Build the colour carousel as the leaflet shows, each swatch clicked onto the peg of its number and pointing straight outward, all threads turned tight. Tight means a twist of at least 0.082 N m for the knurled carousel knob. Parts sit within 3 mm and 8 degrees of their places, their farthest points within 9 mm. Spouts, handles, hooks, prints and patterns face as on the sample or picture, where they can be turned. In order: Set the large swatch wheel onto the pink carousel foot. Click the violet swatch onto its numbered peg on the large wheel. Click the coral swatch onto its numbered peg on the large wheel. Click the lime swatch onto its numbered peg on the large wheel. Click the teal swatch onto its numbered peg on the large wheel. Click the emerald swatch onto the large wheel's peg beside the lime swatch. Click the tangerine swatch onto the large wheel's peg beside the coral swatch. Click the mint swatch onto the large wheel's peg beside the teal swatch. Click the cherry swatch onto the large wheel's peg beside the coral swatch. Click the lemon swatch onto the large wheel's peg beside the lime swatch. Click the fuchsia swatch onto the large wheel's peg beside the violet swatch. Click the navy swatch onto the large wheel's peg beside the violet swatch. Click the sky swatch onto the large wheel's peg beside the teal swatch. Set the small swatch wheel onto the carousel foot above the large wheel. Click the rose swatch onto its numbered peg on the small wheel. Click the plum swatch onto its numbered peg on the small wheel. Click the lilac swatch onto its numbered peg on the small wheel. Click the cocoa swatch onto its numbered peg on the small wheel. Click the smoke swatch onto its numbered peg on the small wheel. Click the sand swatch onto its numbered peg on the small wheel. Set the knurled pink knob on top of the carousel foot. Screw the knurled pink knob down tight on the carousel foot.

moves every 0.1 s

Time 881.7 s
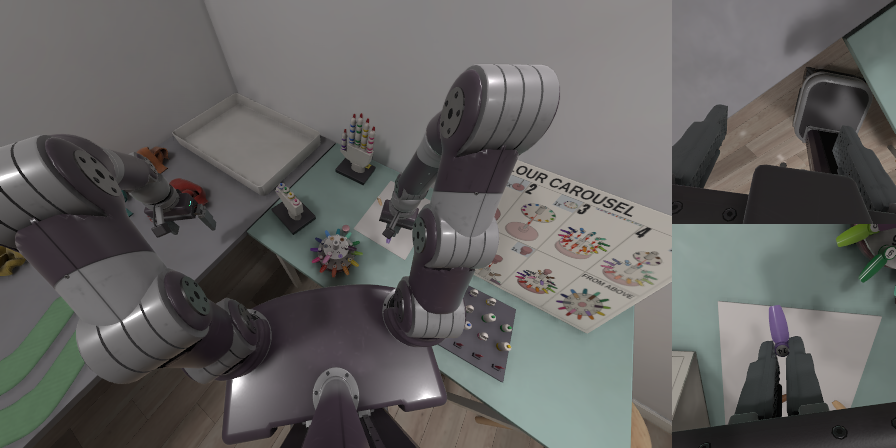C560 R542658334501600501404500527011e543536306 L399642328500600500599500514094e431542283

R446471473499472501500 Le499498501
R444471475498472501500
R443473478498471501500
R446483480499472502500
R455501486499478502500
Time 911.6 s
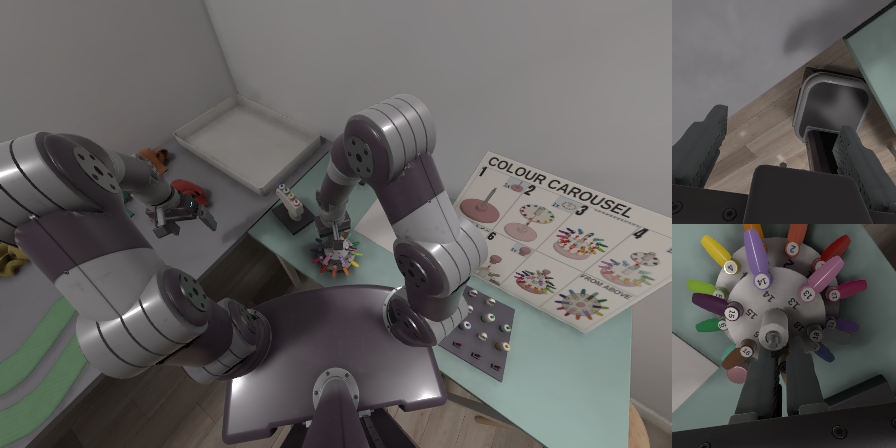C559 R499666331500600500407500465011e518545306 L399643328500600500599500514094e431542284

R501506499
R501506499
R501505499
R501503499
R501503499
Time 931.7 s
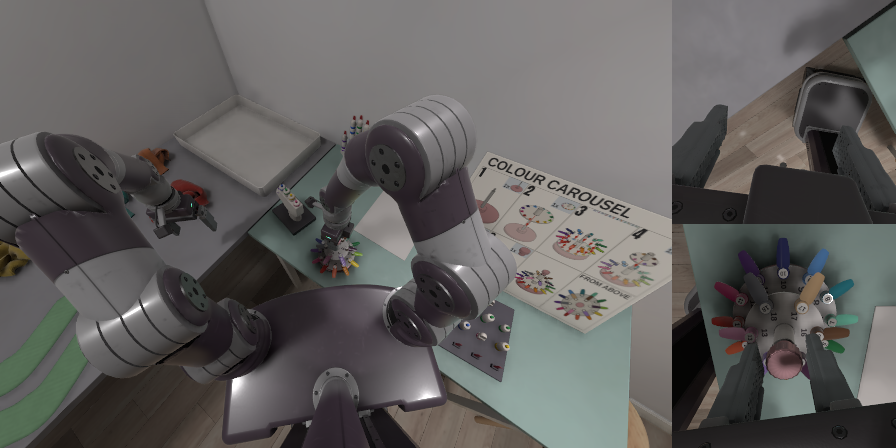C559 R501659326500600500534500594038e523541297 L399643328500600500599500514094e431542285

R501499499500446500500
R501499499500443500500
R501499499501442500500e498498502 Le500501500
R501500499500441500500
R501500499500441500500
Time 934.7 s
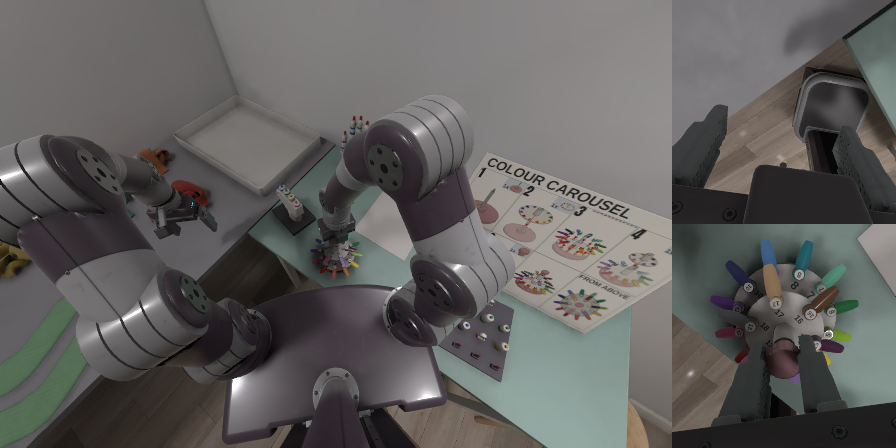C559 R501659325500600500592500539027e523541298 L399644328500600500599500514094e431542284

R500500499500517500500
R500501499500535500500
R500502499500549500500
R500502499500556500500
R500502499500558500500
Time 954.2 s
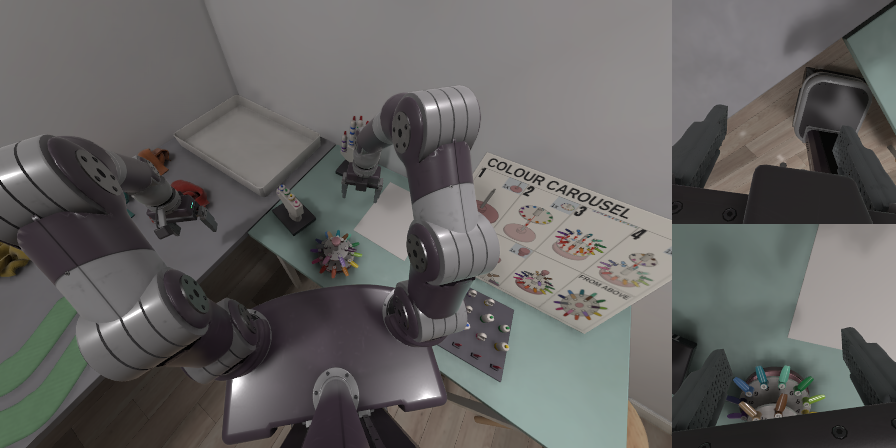C559 R521653364500600500598500481094e534547315 L399644328500600500599500514094e431542284

done
